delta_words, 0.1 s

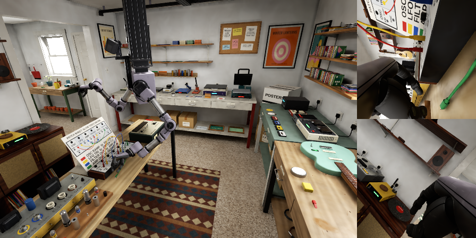R -993 420 1703, -48 87 4, -87 -48 -3, 7, tips 15 31 124, 22 62 125, 5 44 74, -11 40 66, -27 38 60. L -480 802 1006, -16 61 -78, 95 31 5, 9, tips 15 -29 124, 22 -64 125, 5 -43 74, -11 -40 66, -27 -37 59. Base. Camera 1678, -1 38 92, 100 3 0

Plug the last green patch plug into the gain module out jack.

R right 0 tipaway 0 open 1t500500500i500500500m500500500r500500500l500500499 L down 13 tipaway 0t500500500i500500500m500499499r500500500l500500500 B500500500
